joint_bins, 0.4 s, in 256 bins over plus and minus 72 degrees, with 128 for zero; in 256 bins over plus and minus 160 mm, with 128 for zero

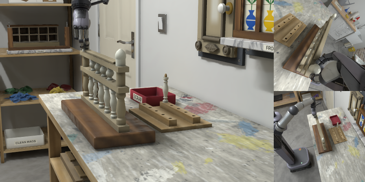R joints 128 -5 44 65 140 91 -24, 514 37 238, 10 29 -95, -33 -89 -31, 32, tips 13 17 104, 20 61 105, 5 62 105, -9 34 56. Torso joints 827. Base. Camera 166 -1393 364, 34 92 -20, 94 -35 0

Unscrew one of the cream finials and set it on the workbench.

129 129 129 132 124 125 120 81 128 126 128 128 122 128 128 124 128 128 128 128 128 128 128 128
